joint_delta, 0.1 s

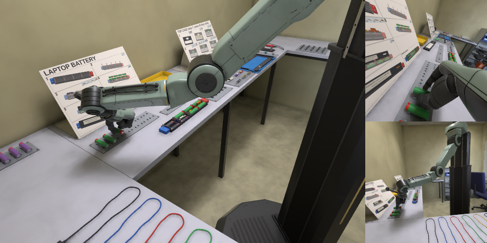R joints 11 37 46 -41 -93 134, 653 -274 802, 23 -26 -94, -73 -68 1, 3, tips 19 40 149, 22 72 150, 8 53 81, -13 49 72. Torso joints 673. Base. Camera 509 555 1334, -13 -84 -54, -99 16 -2

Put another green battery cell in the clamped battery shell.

R507448611489484424497t501510497i501491497m500500496r500501497 B500500500
